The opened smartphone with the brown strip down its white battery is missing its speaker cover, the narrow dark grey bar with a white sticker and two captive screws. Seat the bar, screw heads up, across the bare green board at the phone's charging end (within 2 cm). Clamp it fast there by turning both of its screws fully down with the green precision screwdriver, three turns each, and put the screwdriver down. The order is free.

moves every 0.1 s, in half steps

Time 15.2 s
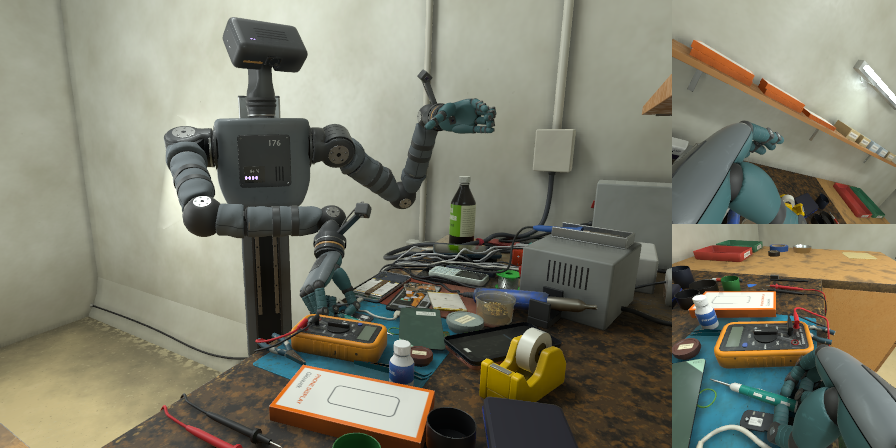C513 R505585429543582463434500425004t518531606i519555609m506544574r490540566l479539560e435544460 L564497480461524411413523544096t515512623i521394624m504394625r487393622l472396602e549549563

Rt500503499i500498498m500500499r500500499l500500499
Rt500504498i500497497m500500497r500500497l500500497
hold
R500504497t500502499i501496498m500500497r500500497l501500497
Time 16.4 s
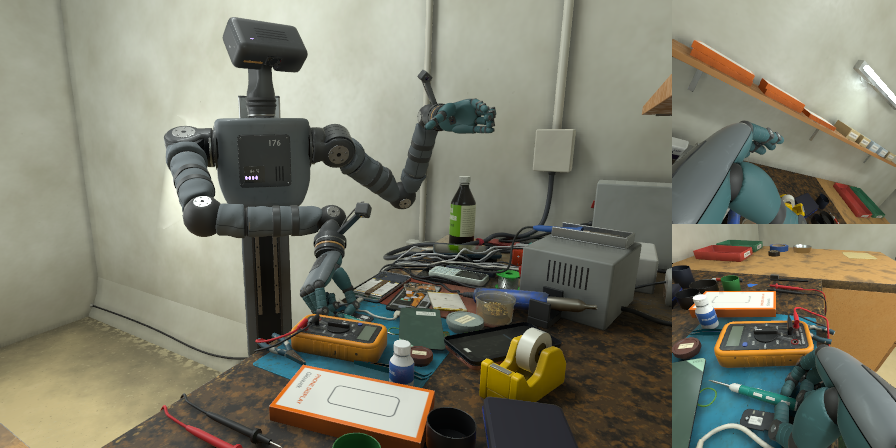C513 R505584430543582463434500425002t518533606i519555609m507544568r490541561l479540555e435544460 L564497480461524411413523544096t515512623i521394624m504394625r487393622l472396602e549550563

R483474501501494502500t500501499i501496498
R470482500502490503500
R458492502502488503500m500500501l500500501
R451500505502484503500r500500501
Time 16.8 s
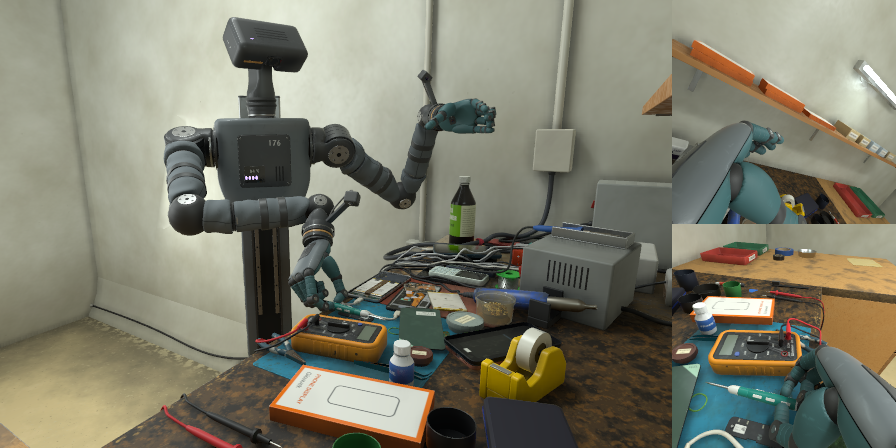C513 R499580431544583467439500420002t517533607i519555609m507544567r490542560l478540554e427542457 L564497480461524411413523544096t515512623i521394624m504394625r487393622l472396602e549550563

R449506506504482505500e439494483
R451510505504484505500e442492486
R459518499502488503500 L499502496
R468528494502494503500
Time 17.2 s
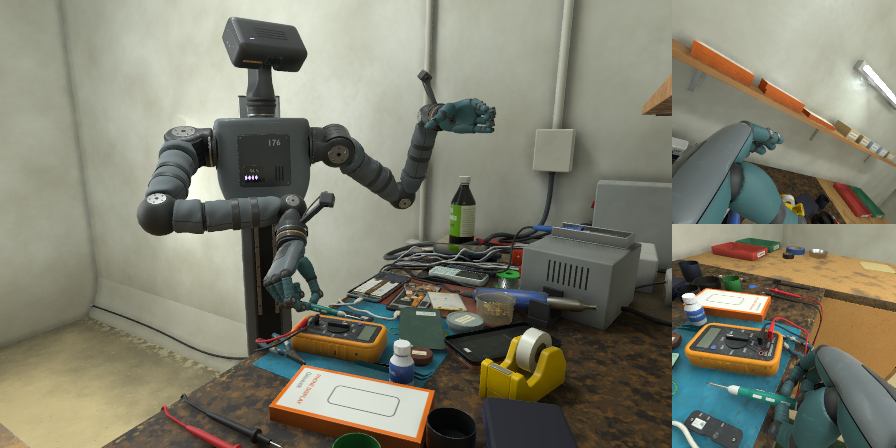C513 R488581432545585474449500414002t517533607i519555609m507544568r490542561l478540555e414542454 L564497480461524411413523544096t515512623i521394624m504394625r487393622l472396602e549550564

R478530491
R484526492
R491516494
hold
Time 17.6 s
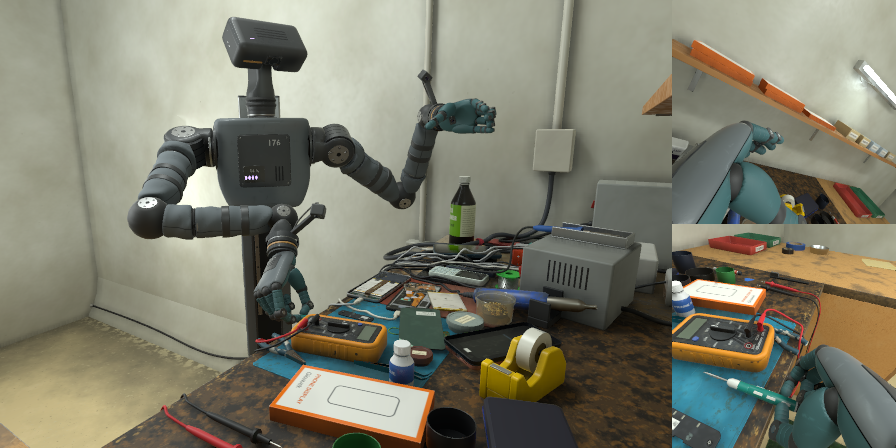C513 R485586431544586474450500413002t518532607i519555609m507544568r490542561l478540555e411543455 L564497480461524411413523544096t515512623i521394624m504394625r487393622l472396602e549550563

R500504497
hold
hold
hold
Ri500499499
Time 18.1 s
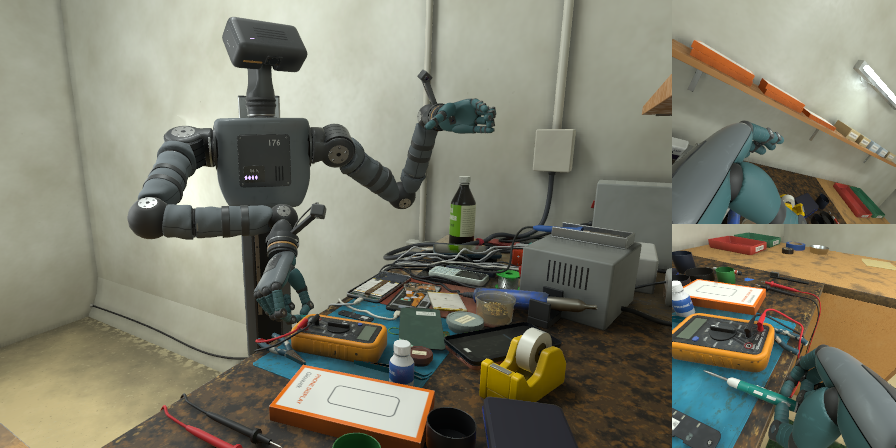C513 R485586431544586474450500414002t518533607i519555609m507544568r490542561l478540555e411543455 L564497480461524411413523544096t515512623i521394624m504394625r487393622l472396602e549550564

Rt500500501i500499500
Rt500499500i500501500
Rt500498500i500502500
Rt500497500i500503500
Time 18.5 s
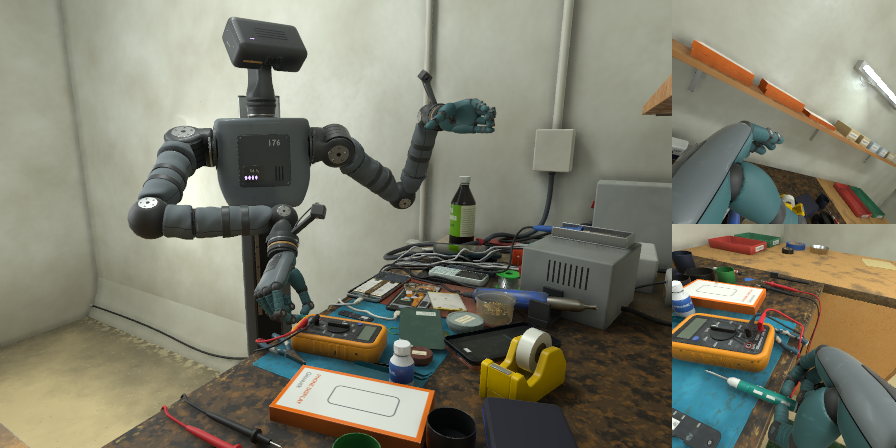C513 R485586431544586474450500413004t518531607i519557608m507544568r490542561l478540555e411543455 L564497480461524411413523544096t515512623i521394624m504394625r487393622l472396602e549550564

Rt500496500i500503500
Rt499492500i498511499m500500502r500500502l500500502
Ri498511499m500500504r500499503l501499503
Rt500497500m500500505r500498503
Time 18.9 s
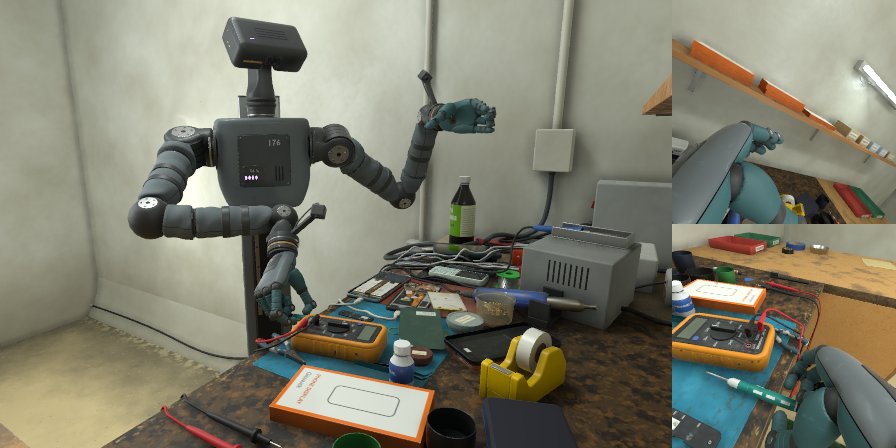C513 R485586431544586474450500414017t517523607i517567608m507544571r490541563l479539557e411543455 L564497480461524411413523544096t515512623i521394624m504394625r487393622l472396602e549550564

Rt500501500r500499503l501499502
Rm500500502l500500502
hold
Rm500500501r500500501
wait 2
R499490498
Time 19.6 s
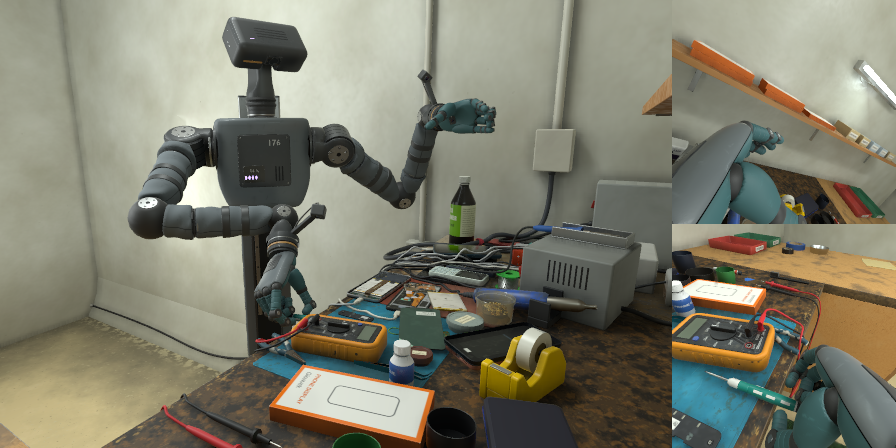C513 R485586431544586474450500414017t517525607i517569608m507544574r490540566l479539560e411543455 L564497480461524411413523544096t515512623i521394624m504394625r487393622l472396602e549550564

R500476497
R504464499
R511460504e516480491
R527472515502502499500e536486495
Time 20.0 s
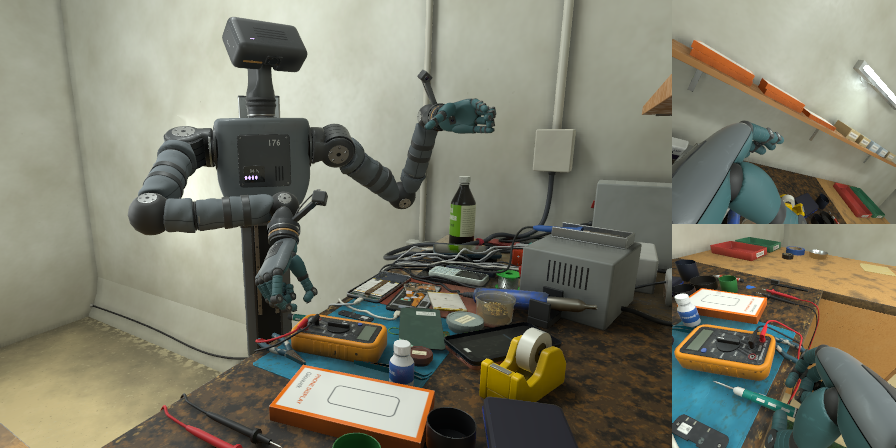C513 R486578432544586474450500413017t517525607i517569608m507544574r490540566l479539560e412540453 L564497480461524411413523544096t515512623i521394624m504394625r487393622l472396602e549550564

R541488521500504500500e555496503
R552498526501506502500
R552502526501506502500
R543506523
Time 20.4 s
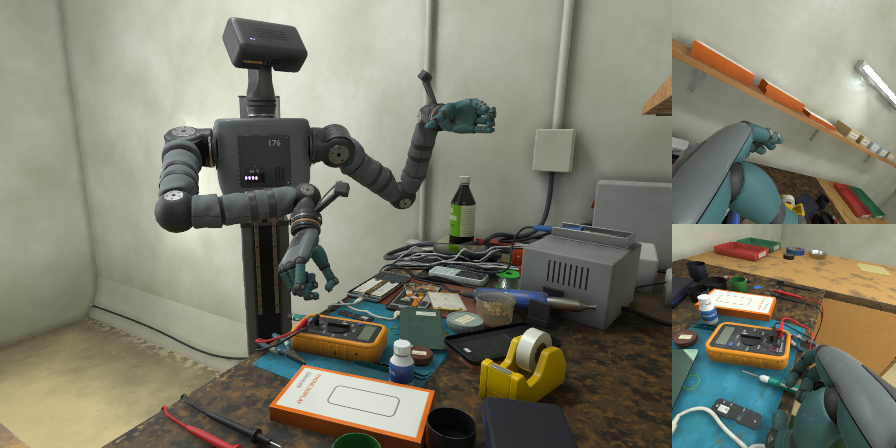C513 R497576438543586473447500415017t517525607i517569608m507544574r490540566l479539560e425540455 L564497480461524411413523544096t515512623i521394624m504394625r487393622l472396602e549550563

R529506515500502500500
R513504507500502500500
hold
hold
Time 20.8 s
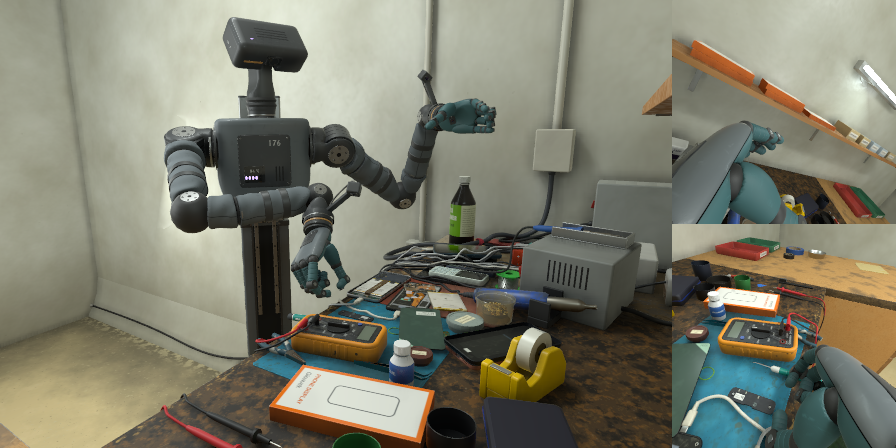C513 R501577440542586473445500416017t517525607i517569608m507544574r490540566l479539560e430541457 L564497480461524411413523544096t515512623i521394624m504394625r487393622l472396602e549550563

hold
R507510490
R517516482
R523520480499502498500
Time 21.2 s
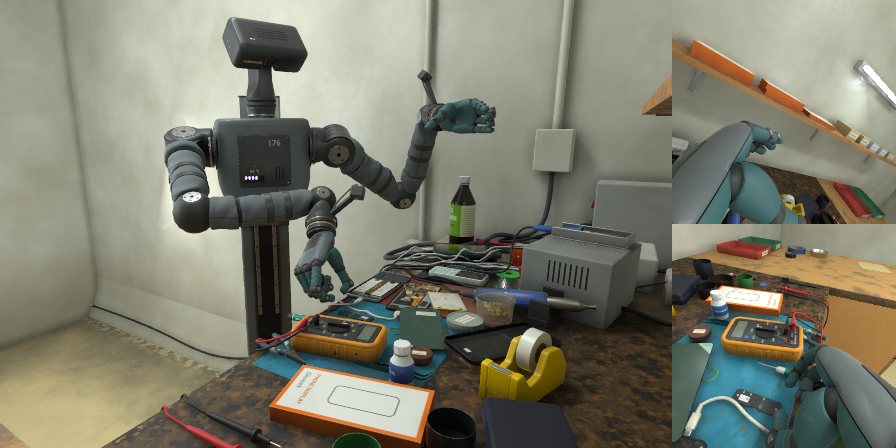C513 R503579438542586473445500416017t517525607i517569608m507544574r490540566l479539560e431541458 L564497480461524411413523544096t515512623i521394624m504394625r487393622l472396602e549550563

R524522479
R521526481
R515530486
R507530492e506504505
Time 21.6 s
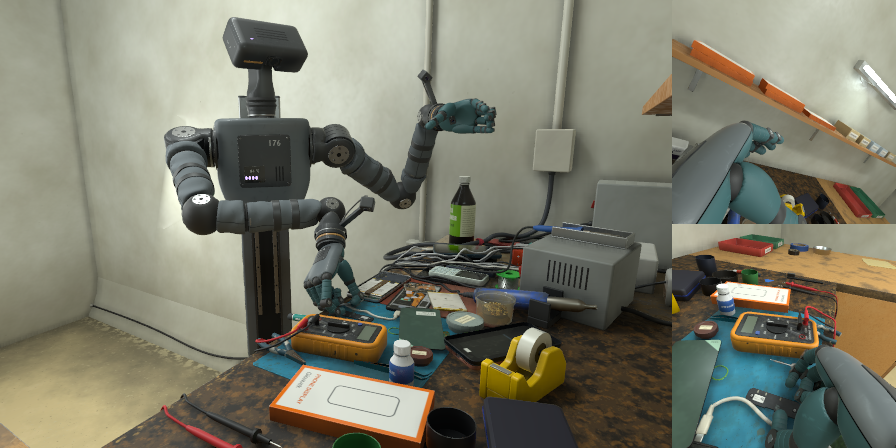C513 R507584435542586472445500417017t517525607i517569608m507544574r490540566l479539560e435543460 L564497480461524411413523544096t515512623i521394624m504394625r487393622l472396602e549550563

R502526496
R500516497
hold
hold
Rt500502500i501497500
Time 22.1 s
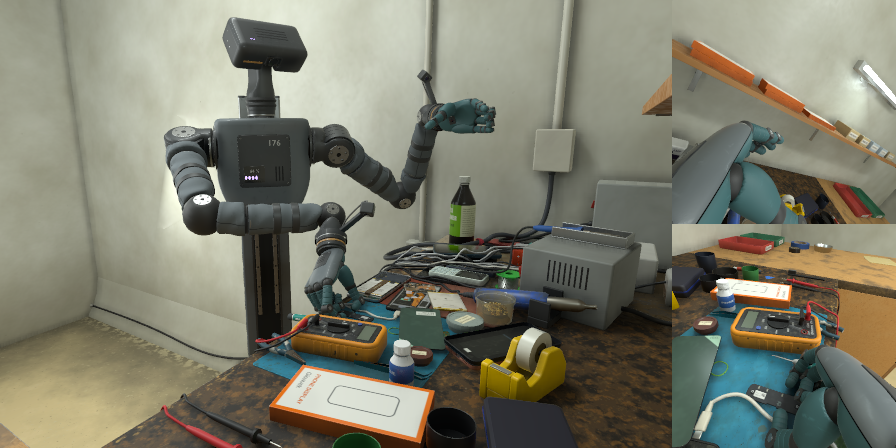C513 R507586435543586472445500417016t518526606i517569608m507544574r490540566l479539560e435543460 L564497480461524411413523544096t515512623i521394624m504394625r487393622l472396602e549550563

R498508497500500500500t500504500i501495500
R498506497
Rt500504501i500495500
Rt499500501i500495500
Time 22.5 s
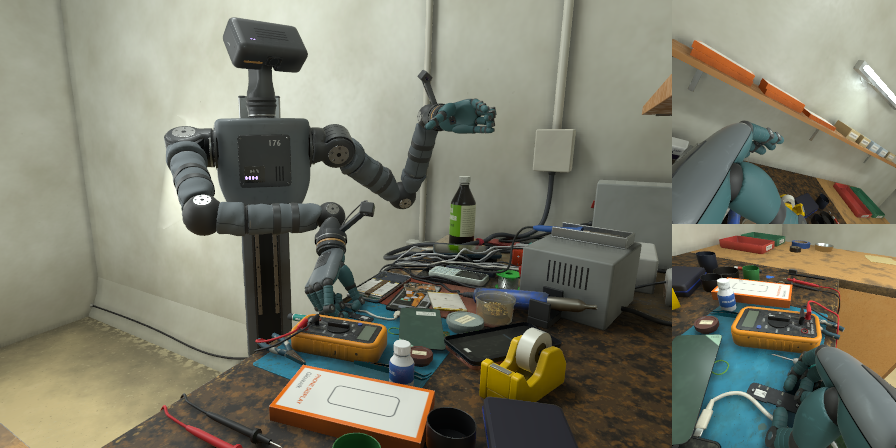C513 R508586435544586472445501416012t518527606i518564608m507544574r490540566l479539560e435543460 L564497480461524411413523544096t515512623i521394624m504394625r487393622l472396602e549550563

Rt499498500i500495500
Ri500495500
Ri500495500
R498504497i501495500
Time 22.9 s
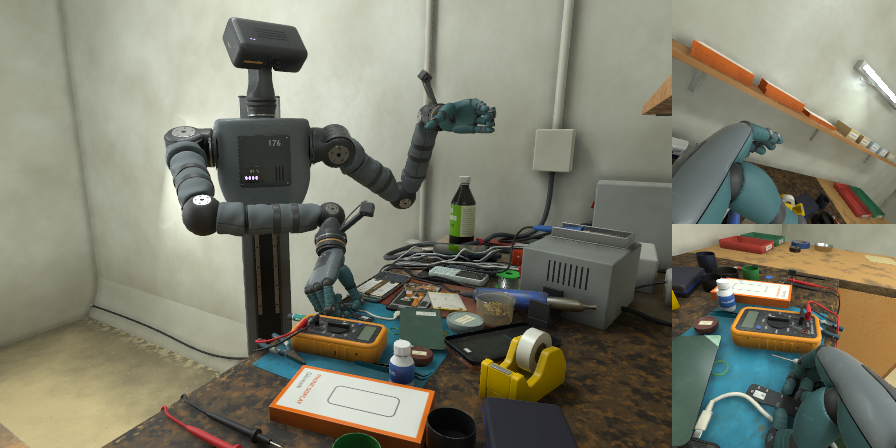C513 R507586435543586472445501416010t518526606i518558608m507544574r490540566l479539560e435543460 L564497480461524411413523544096t515512623i521394624m504394625r487393622l472396602e549550563

Ri501495500
Rt499501500i500499499
Rt500504500i501497498m500500498r500500499l500500499
Rt500505499i501496497m500500497r500500497l501500497
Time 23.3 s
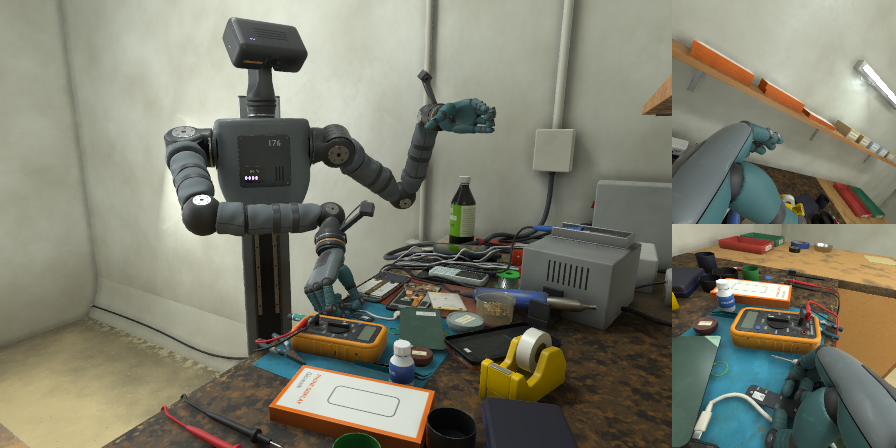C513 R507586435543586472445500416009t518526606i519557608m507544574r490540566l479539559e435543460 L564497480461524411413523544096t515512623i521394624m504394625r487393622l472396602e549550563

R498506497m500500497
R498508494t500504498m500500497r500500497l501500497
Ri500493497m500500497r500500497l500500498
Rm500500497l500500498
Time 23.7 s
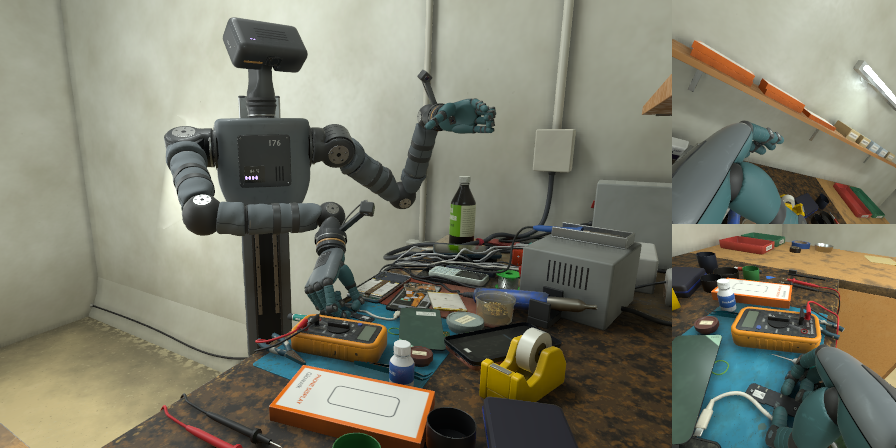C513 R508586435544586472445500416008t518528607i519558609m507544570r491540562l479539556e435543460 L564497481461524411413523544096t515512623i521394624m504394625r487393622l472396602e549550563

Ri501493497m500500497r500500497l500500498
R496506495
Rt500504498m500500497r499501498l500501498
hold
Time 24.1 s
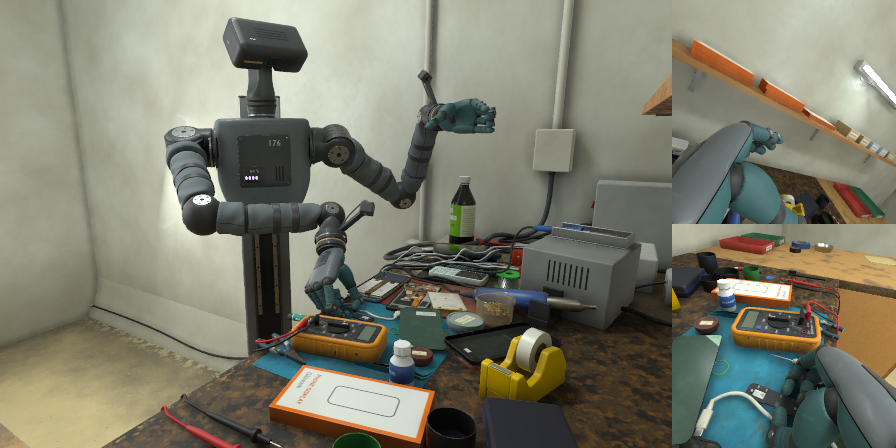C513 R507586435543586472445500416008t518528607i519558609m507544566r490540559l479540553e435543460 L564497480461524411413523544096t515512623i521394624m504394625r487393622l472396602e549550563

hold
R499492496i501492496m500501499r500501499l500501499
R498478494
R498468501
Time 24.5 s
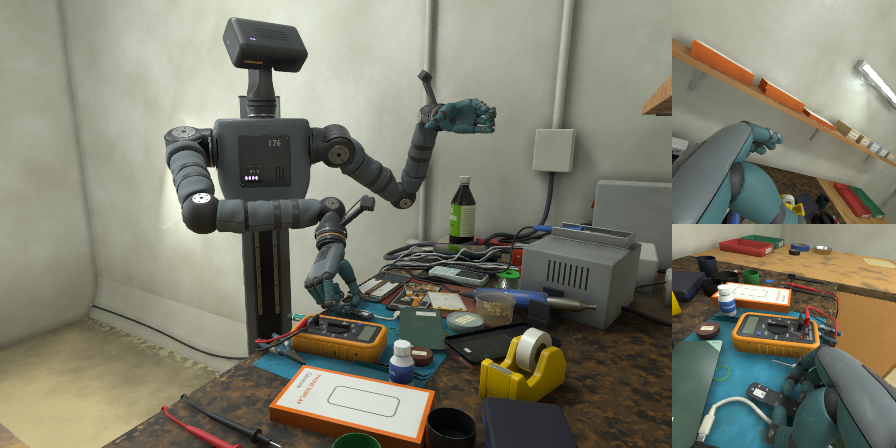C513 R507582435543586472445500417008t518529608i518558610m507545564r490541558l478541552e435542459 L564497480461524411413523544096t515512623i521394624m504394625r487393622l472396602e549550563

R500470510
R505480524
R508494537
R508502544
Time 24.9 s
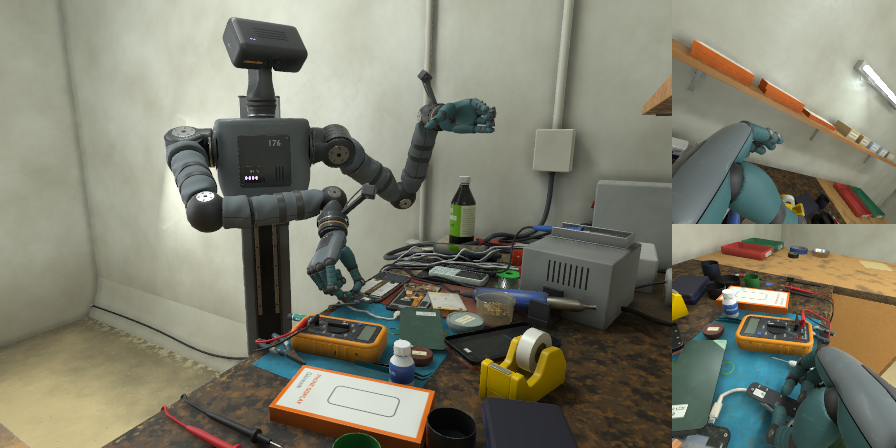C513 R509578442543586472445500417008t518529608i518558610m507545564r490541558l478541552e437542460 L564497480461524411413523544096t515512623i521394624m504394625r487393622l472396602e549550563

R510506546e524504515
R511508547
R510508546
R508508540
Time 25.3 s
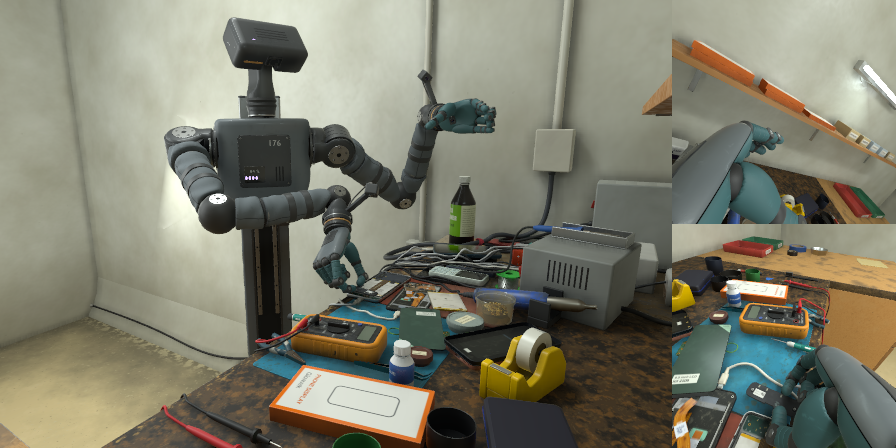C513 R511579452543586472445500417008t518529608i518558610m507545564r490541558l478541552e442543463 L564497480461524411413523544096t515512623i521394624m504394625r487393622l472396602e549550563

R506506531
R502504516502498499500
hold
R499504496
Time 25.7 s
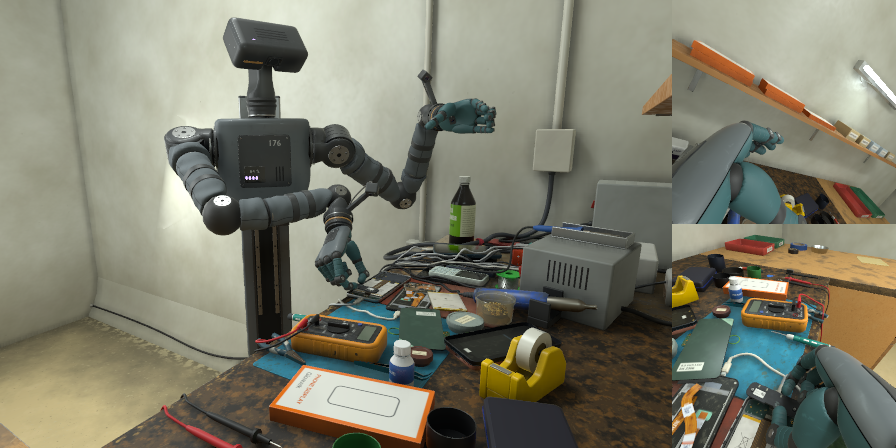C513 R512579456544586472446501416008t518529608i518558610m507545564r490541558l478541552e443544465 L564497480461524411413523544096t515512623i521394624m504394625r487393622l472396602e549550563

hold
R500504500498498501500
R501508504497490502500
R503514508495484504500e499514508
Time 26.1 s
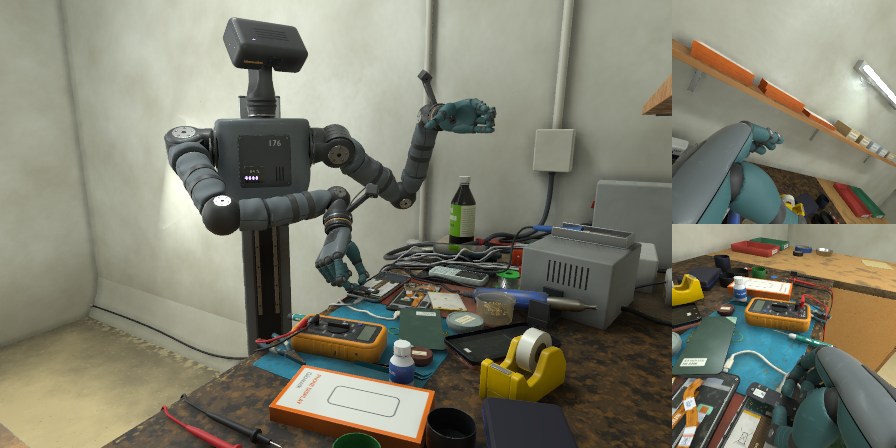C513 R512580456544586473450498414008t518529608i518558610m507545564r490541558l478541552e443544465 L564497480461524411413523544096t515512623i521394624m504394625r487393622l472396602e549550563

R504518505495486504500e497522512
R502518503497492502500e500518513
R500512500e502510509
hold
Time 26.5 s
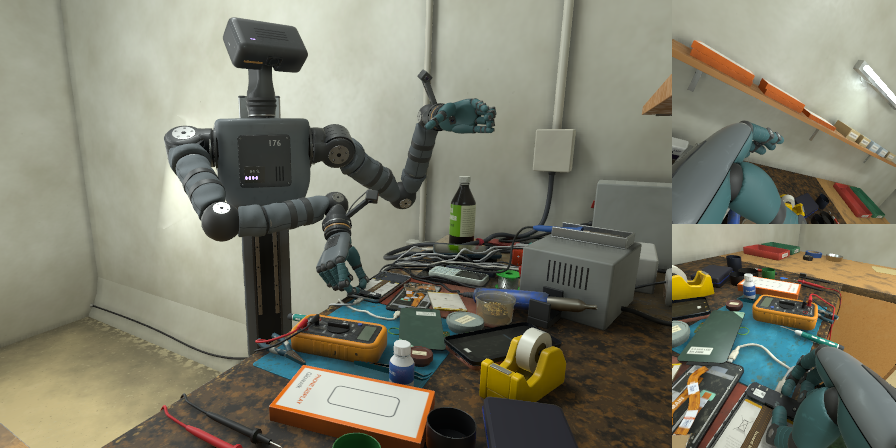C513 R513583457544586473454496411008t518529608i518558610m507545564r490541558l478541552e442548467 L564497480461524411413523544096t515512623i521394624m504394625r487393622l472396602e549550563

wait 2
R499504496
R499506496e502510509
R499506498e500516513
Re501514512
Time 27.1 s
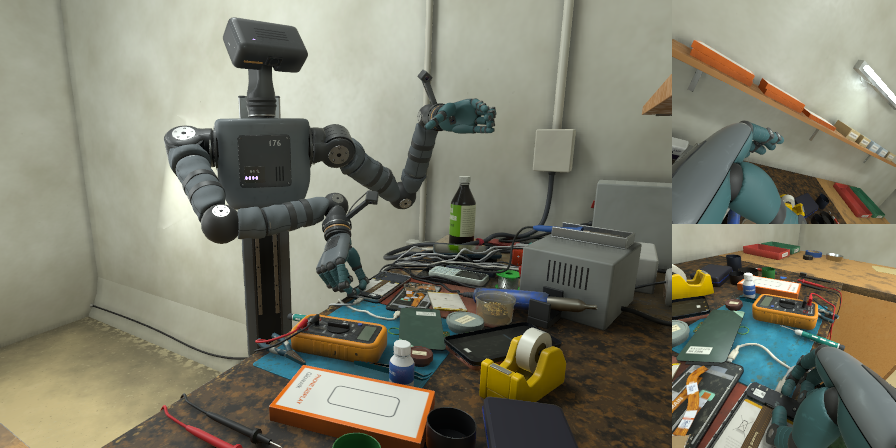C513 R512583457544586474454496411008t518529608i518558610m507545564r490541558l478541552e441550468 L564497480461524411413523544096t515512623i521394624m504394625r487393622l472396602e549550563

hold
hold
hold
Rt500502498i501496498
Rt499500500i500499500
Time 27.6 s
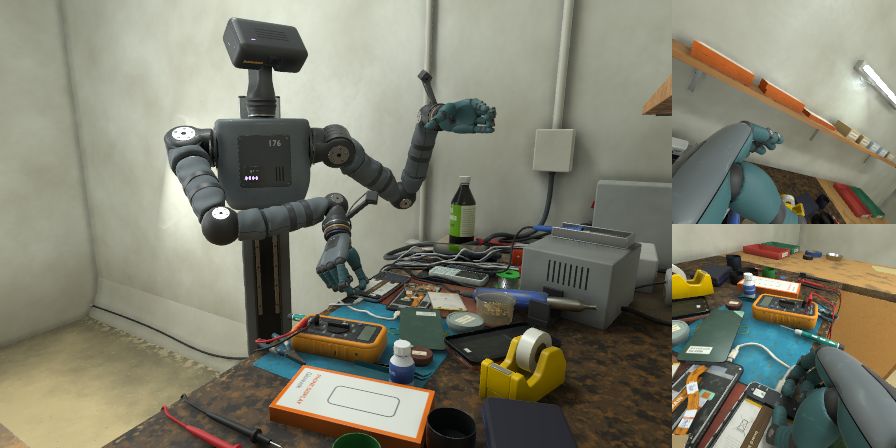C513 R512583457544586473454496411008t519529608i518558610m507545564r490541558l478541552e441551468 L564497480461524411413523544096t515512623i521394624m504394625r487393622l472396602e549550563

Rt500499500i500501500
Rt500498500i500502500
Rt500497500i500503500
Rt499494501i499510499m500499504r500500502l500499502
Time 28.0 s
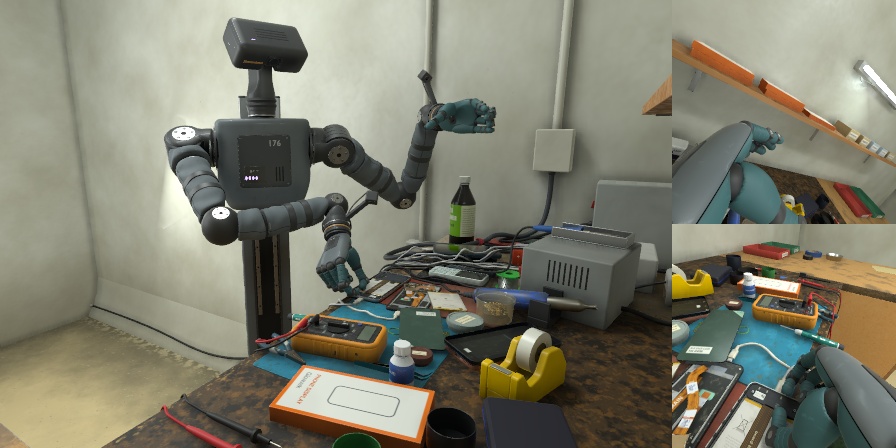C513 R512583457544586473454496411011t518527608i518560610m507545564r490541558l478541552e441551468 L564497480461524411413523544096t515512623i521394624m504394625r487393622l472396602e549550563

Rt499497499i499508498m500499507l501497503
Rt499501498i499505498m500499507r500499506l501498505
Rm500500505
Rt500503500m500500503r500499504l500500503
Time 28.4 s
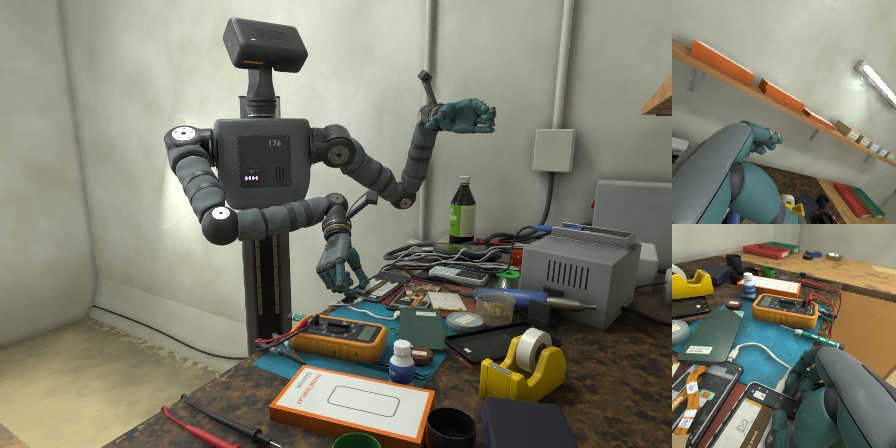C513 R512583457544586473454496411016t517525606i517567608m507543572r490540563l479539557e441551468 L564497480461524411413523544096t515512623i521394624m504394625r487393622l472396602e549550563

Rt500502500r500500502
Rt500501500m500500501r500500502l500500502
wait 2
R498486497
R495466496
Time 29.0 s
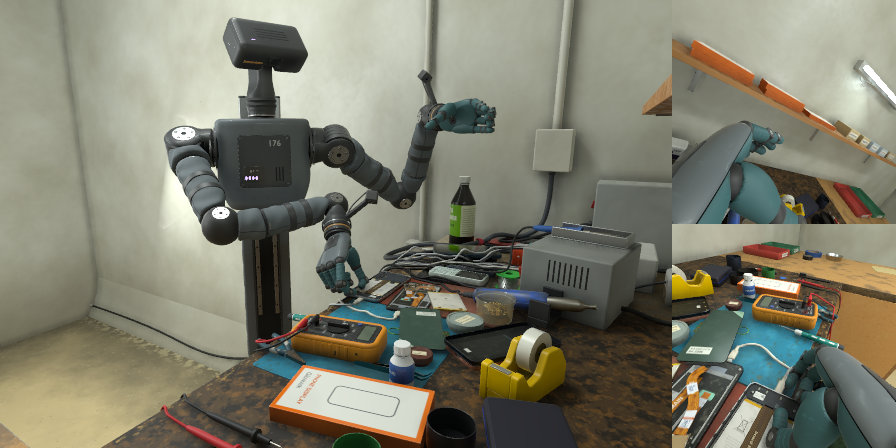C513 R512582457544586473454496411014t517527606i517567608m507544574r490540566l479539559e441550468 L564497480461524411413523544096t515512623i521394624m504394625r487393622l472396602e549550563

R482452493499498496500e492474476
R465448487497494490500e471452452
R442458476495490484500e436460443
R425472467496486478500e402482451
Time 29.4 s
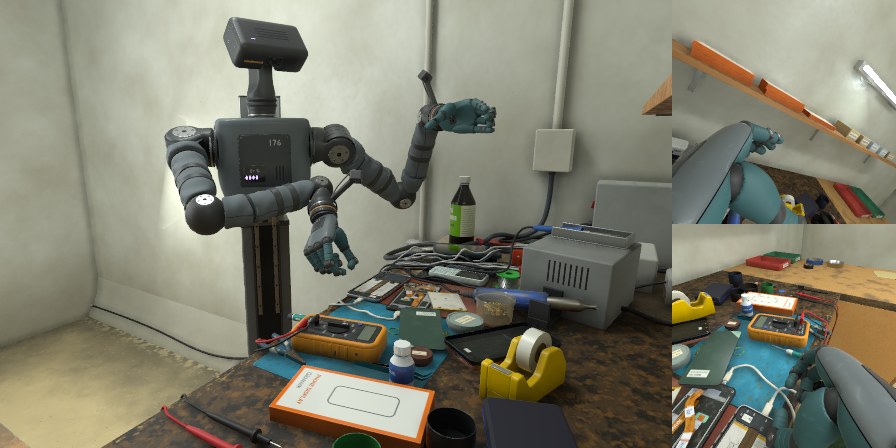C513 R505571455551582473458497409014t517527606i517567608m507544574r490540566l479539559e433543459 L564497480461524411413523544096t515512623i521394624m504394625r487393622l472396602e549550563

R419476463495486476500e384492463
R419476463495486476500e376490476
R421478465495486476500e369484489
R423478465495486476500e368478505
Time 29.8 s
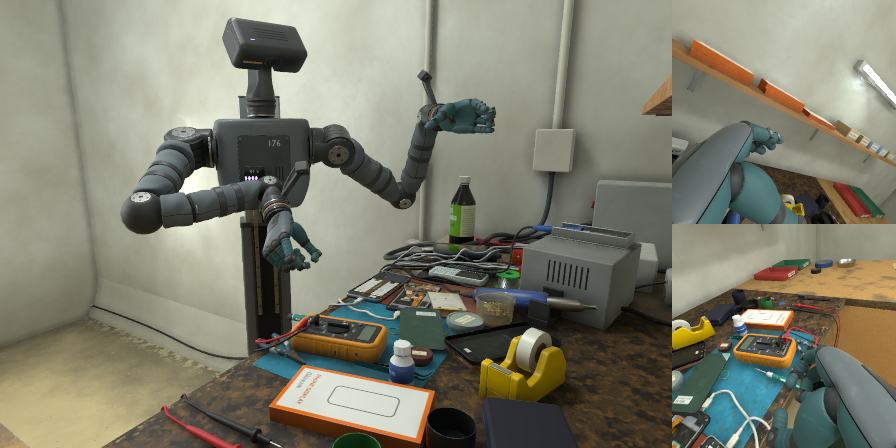C513 R488565448568570477468500405014t517527606i517567608m507544574r490540566l479539559e405540453 L564497480461524411413523544096t515512623i521394624m504394625r487393622l472396602e549550563

R438482472495488481500
R454488480496492488500
R476496488498496494500
R492502493
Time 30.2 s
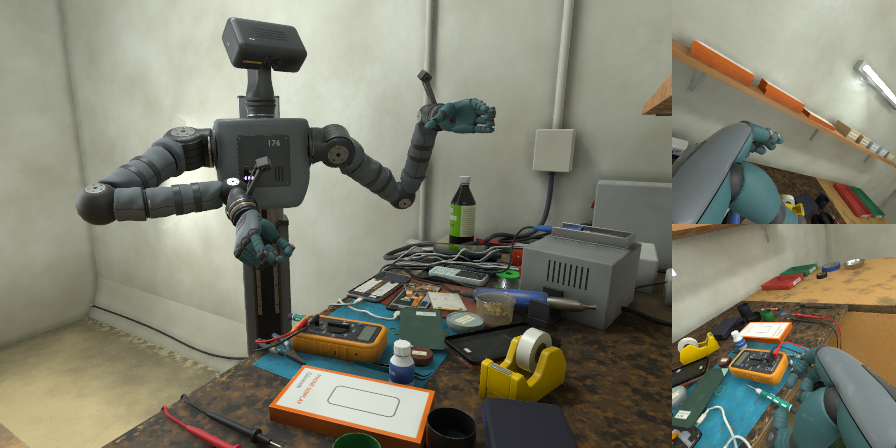C513 R478561444576562480474500403014t517527606i517568608m507544574r490540566l479539559e386536457 L564497480461524411413523544096t515512623i521394624m504394625r487393622l472396602e549550563

hold
hold
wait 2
Rt500499501i500501502m499500501
Rt501494509i500508511m499501512
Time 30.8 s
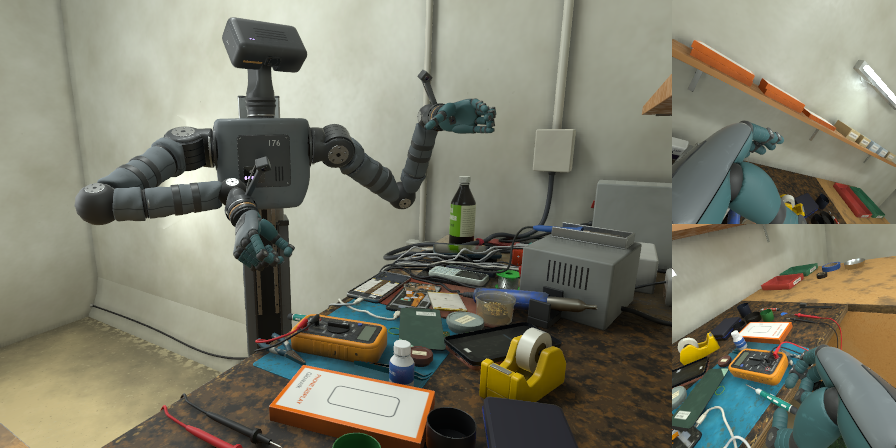C513 R478561444576562480474500403015t517526607i517568609m506543574r490540566l479539559e386536457 L564497480461524411413523544096t515512623i521394624m504394625r487393622l472396602e549550563

Rt500481516i502523517m498510532
Rt501471516i502532513m499538547
Rt499471508i505527504m501559537
Rt498479501i506514500m502545518
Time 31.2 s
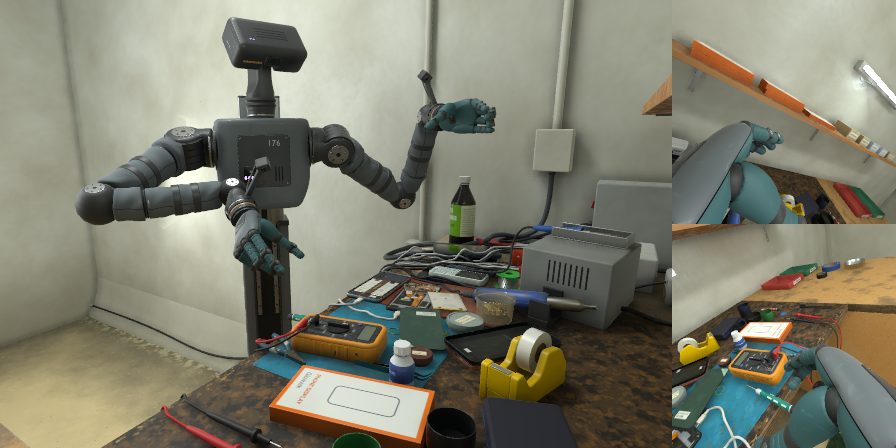C513 R478561444576562480474500403086t517495625i520603625m505589626r490540566l479539559e386536457 L564497480461524411413523544096t515512623i521394624m504394625r487393622l472396602e549550563

Rt497490498i504505499m502526501
Rt498496499i502502500m500511499
Rm500507500
hold
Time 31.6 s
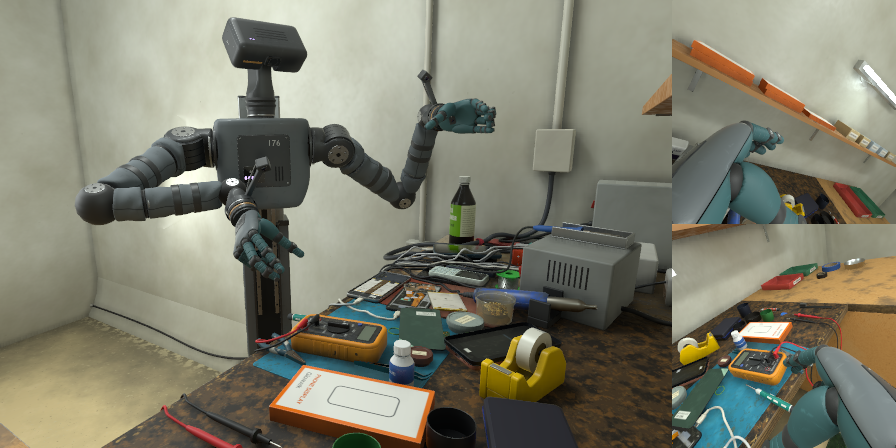C513 R478561444576562480474500403096t515488623i524606624m506606625r490540566l479539559e386536457 L564497480461524411413523544096t515512623i521394624m504394625r487393622l472396602e549550563

hold
R496504498492500499500t500509501i500494501m500493500
R496506498483498501500t500511501i500489501m500488500
R493510498474496499500t500512501i500488501m500488500
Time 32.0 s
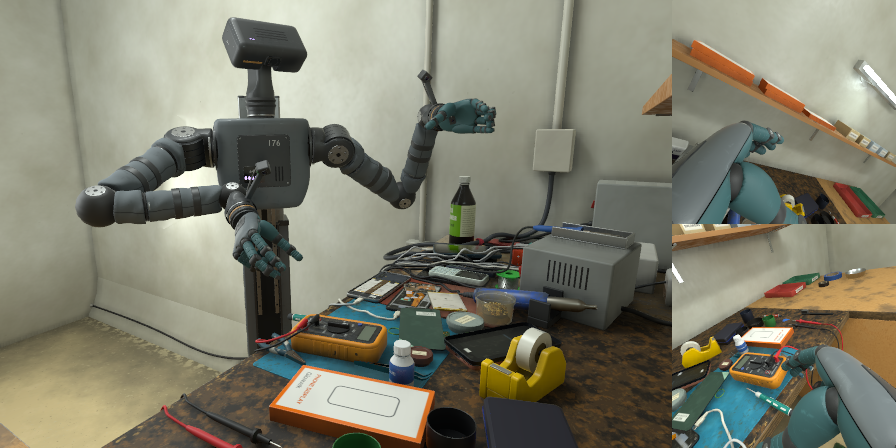C513 R478561444576560475475491403085t515497624i523597625m506597625r490540566l479539559e385538457 L564497480461524411413523544096t515512623i521394624m504394625r487393622l472396602e549550563

R492510496469496499500t500512500i500488500m500488500e493516510
R490510497467496500500t500512500i500488500m500488500e494514509
R492510499466496501500t500512500i500489500m500488500e496516511
R492510499464496499500t500512500i500489500m500488500e494518512
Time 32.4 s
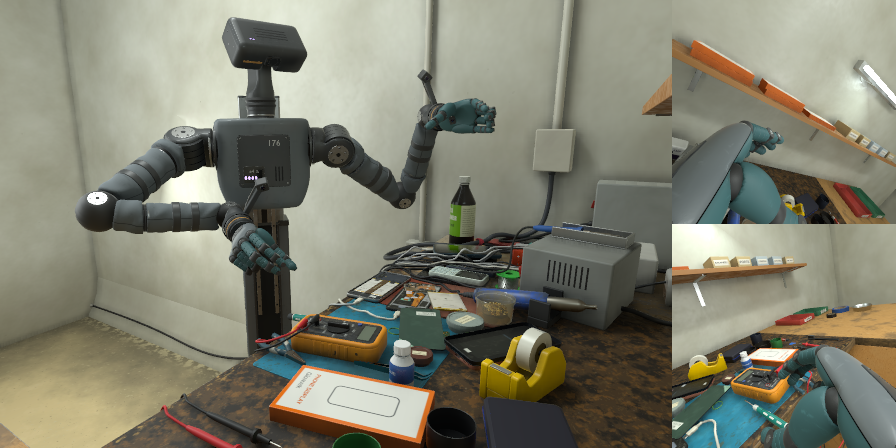C513 R476563443577552463478467408056t515512624i523583626m506583625r490540566l479539559e384541459 L564497480461524411413523544096t515512623i521394624m504394625r487393622l472396602e549550563

R492510499464496499500t500511500i500488500m500488500e494518512
R490510497464496499500t500509500i500488500m500488500e496516511
R492512496466496498500t500509500i500495500m500495500
R492512496467496500500t500502500i500494500m500495500
